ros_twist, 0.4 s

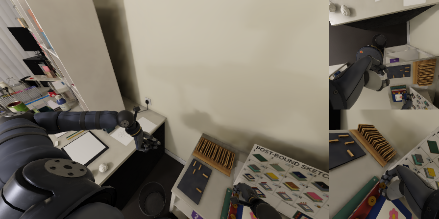R 458 -229 62, 0 0 -100, 99 16 0, 13, tips 14 32 124, 24 60 126, 6 61 125, -11 43 56, -22 42 51. L 388 235 305, 33 -81 -49, 19 -45 87, 17, tips 15 -31 125, 24 -62 126, 6 -63 125, -10 -40 66, -21 -39 60. Base. Camera 125 41 809, 67 37 -64, 48 -88 0

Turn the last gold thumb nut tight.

right_twist: {linear: {x: 0.001, y: -0.001, z: 0.000}, angular: {x: 0.00, y: 0.00, z: -1.97}}
right_gripper: {position: 0.000}
right_thumb: {thumb_x: 0.000, thumb_y: 0.005, thumb_z: -0.002}
right_index: {index_x: -0.001, index_y: -0.002, index_z: -0.003}
right_middle: {middle_x: 0.000, middle_y: 0.000, middle_z: 0.000}
right_ring: {ring_x: 0.000, ring_y: 0.000, ring_z: 0.000}
right_little: {little_x: 0.000, little_y: 0.000, little_z: 0.000}
left_twist: {linear: {x: 0.000, y: 0.000, z: 0.000}, angular: {x: 0.00, y: 0.00, z: 0.00}}
left_gripper: {position: 0.016}
left_thumb: {thumb_x: 0.000, thumb_y: 0.000, thumb_z: 0.000}
left_index: {index_x: 0.000, index_y: 0.000, index_z: 0.000}
left_middle: {middle_x: 0.000, middle_y: 0.000, middle_z: 0.000}
left_ring: {ring_x: 0.000, ring_y: 0.000, ring_z: 0.000}
left_little: {little_x: 0.000, little_y: 0.000, little_z: 0.000}
cmd_vel: {linear: {x: 0.000, y: 0.000}, angular: {z: 0.000}}
